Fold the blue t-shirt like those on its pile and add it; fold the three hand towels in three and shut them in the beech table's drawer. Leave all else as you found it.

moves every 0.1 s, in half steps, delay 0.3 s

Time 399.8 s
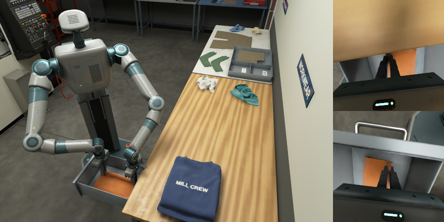C540 R392818473498600493532507594009e314725460 L446818454498600493467493406015e483713526

R505498518505500498500 L506498516505500498500
R505496518505500498500 L504498515505500498500
R505494513 L504494515505500498500
R503490512503500499500 L503490512
R502482510 L504482511
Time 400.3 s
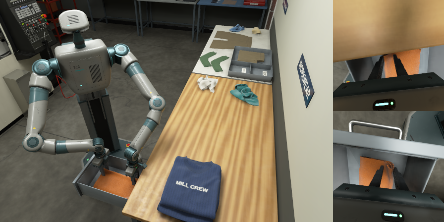C540 R393818476499600498533503594036e315725460 L447818457499600497467497406036e484713527

R503474508501500498503 L503472508500500500503
R502464505 L501462507
R500456504 L500454504
R496444503 L496444503
R493430501 L493432501
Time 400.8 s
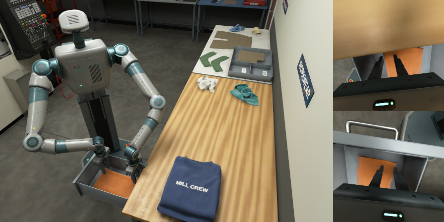C540 R394815478500600500533500594039e314724460 L448815460500600499467499406039e486710527

R491416500 L493416501
R489404499 L491404500
R491398500e497452470 L490396502e521444488
R490396502e500448469 L491394500
R495394502 L495394502
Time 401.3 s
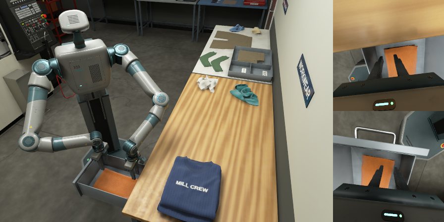C540 R393804478501600500533500594039e313720457 L447804460500600499467499406039e490705527

R497396505 L497396505
R502396510 L501396512
R504396515 L504394515
R506394521 L506394519
R506396523 L506396521
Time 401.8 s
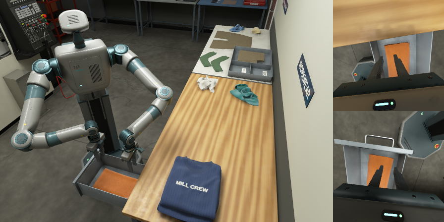C540 R392782478501600499533500594039e312710451 L446782460500600499467499406039e496694526

R505406522 L507406521
R505420518 L506418521e518452504
R504442515 L503440517
R503460512 L502458510
R501478507
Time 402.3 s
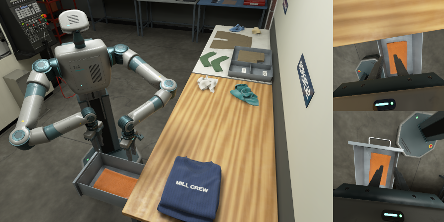C540 R393761482501600499533500594039e317701446 L447761463500600499467499406039e502683528

hold
L498496504
hold
hold
hold
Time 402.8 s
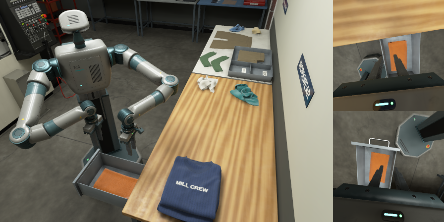C540 R394752484500600500533500594039e320697445 L448752465500600499467499406039e504677529

R496498500 L504498506500498500500
R488496497500498500503 L507496512500494500503
R475494492500496500500 L514494527500490500500
R463490489500492500500 L519490538500484500500
R448486483500490500500 L529488554500478500500
R437484478500490500503 L535484566500472500503
R429482476500488500500 L542484574500468500500
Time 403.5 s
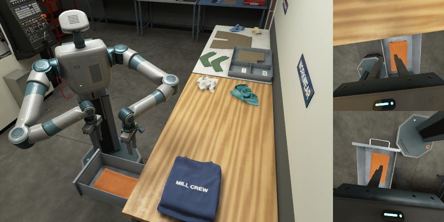C540 R392752483500600500532500595042e318697445 L449752467500600499469499405042e505677530

R426482475499488502500 L543482577503466499500
R426482475499486502500 L544482579503466499500
R425482472500486500503 L544482579502466501503
R425482472500486500500 L545482580502466501500
R425482472500488500500 L545482580502466501500
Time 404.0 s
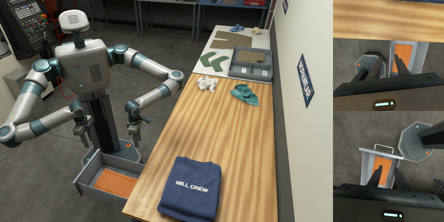C540 R380749478500600500525500597045e303693444 L456749480500600499489499401045e514676542

R424482474499488502500e410462516 L544482579502468501500
R424482474501488503504 L544482579500466500504
R424482474502486501500 L544482579501466498500
R424482474500486500500 L544482579501466498500e528482585
R424480474500486500500 L544482579503466499500e525478586
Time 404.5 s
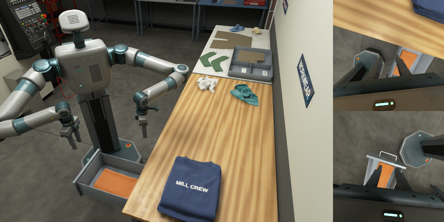C540 R364746472500600500515500599048e284687447 L466746496500600500514500401048e523675559

R425480472499488502503 L545482577502466501503
R425482472499488502500 L545482577502466501500
R424482474500488500500 L545482580502468501500
R424482474500486500500 L545482580502468501500
R424482474500486500504 L544482579500466500504
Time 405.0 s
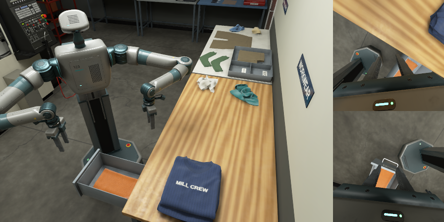C540 R348742466500600500505500600055e264679453 L475742512500600500538500407055e528671578

R426482473499486502500 L542482578500466500500
R428484474500488500500 L542482574501468498500
R436484476500490500500 L536484567503472499500
R446488483500492500500 L531488555502476501500
R461490488499494502500 L522490542502482501500
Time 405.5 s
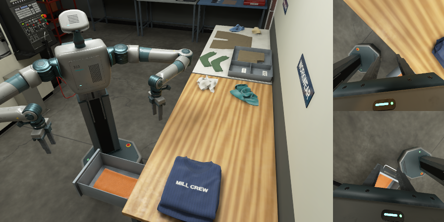C540 R332739460500600500495500600059e247672464 L485739529500600500559500419059e531667600

R475494492499496502500 L515494528500488500500
R487496496 L508496515
hold
hold
R497498501
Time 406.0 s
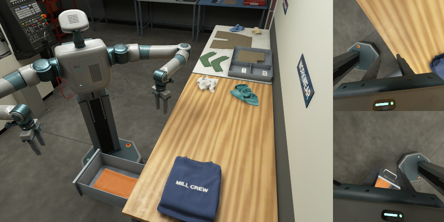C540 R322736456500600500489500599059e239668471 L491736539500600500572500430059e529664615

hold
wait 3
B501504503
B503510508
B504518514
B506526520
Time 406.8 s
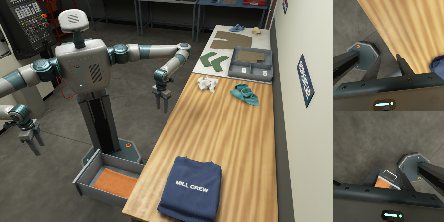C540 R321736456499600500489500599059e238668472 L491736540500600500572500431059e529664616

B508534526
B510541532
B510547537
B511552542
B512557546
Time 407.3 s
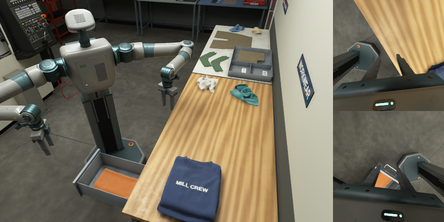C540 R339736456500600500483500599059e255668467 L504736550500600500576500435059e538664628

B514562549
B514567552
B514570555
B514572557
B515573558
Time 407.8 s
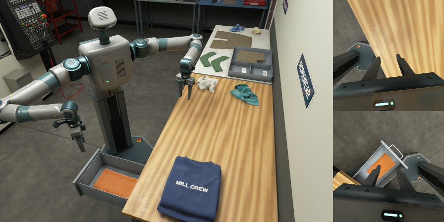C540 R392736463500600500467500594059e314668460 L539736584500600500586500449059e561664671

B515573558
B515573558
B515572557
B515571556
B514568554
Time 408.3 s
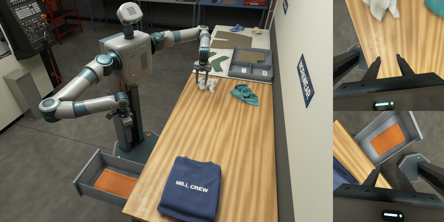C540 R454736483499600500448500585059e378668464 L572736632500600500595500468059e576664722

B513564551
B512559547
B512554543
B511548538
B510542533
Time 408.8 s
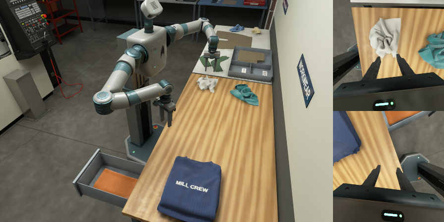C540 R503736511499600500434500575059e425668476 L593736678500600500599500485059e580664762

B508535528
B507528523
B505521517
B503514511
hold
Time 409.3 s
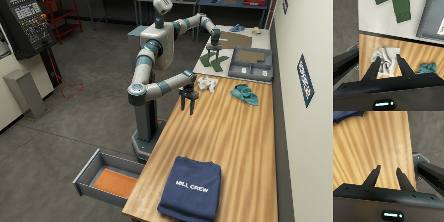C540 R535736537499600499424500565059e463668492 L603736714500600500600500499059e579664795

hold
hold
hold
hold
hold
